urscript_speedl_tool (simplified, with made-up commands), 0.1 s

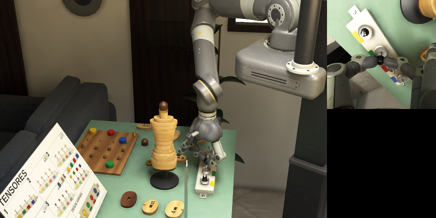R 138 907 1378, 0 100 0, -68 0 73, 10, tips 0 -19 158, 30 106 171, 0 14 160, -30 100 174. Base. Camera 981, -1 45 89, 100 1 0

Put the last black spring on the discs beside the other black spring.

speedl(in_tool([0.005, -0.006, -0.002, 0.00, 0.00, 0.00]), a=5)
rq_move(255)
set_thumb([0.000, 0.000, 0.000])
set_index([0.000, 0.000, 0.000])
set_middle([0.000, 0.000, 0.000])
set_ring([0.000, 0.000, 0.000])
set_base([0.000, 0.000, 0.00])
